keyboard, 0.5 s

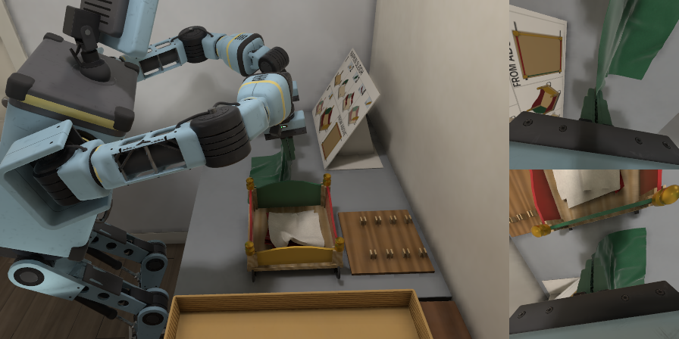R 57 605 913, 15 99 -1, -99 15 2, 2. L 58 614 1148, 15 98 13, -99 15 4, 2. Base. Camera 1527, -4 58 81, 100 7 0

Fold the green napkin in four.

R> d33 f30 s1 l1 z2 L> d33 f29 s1 l1 x2
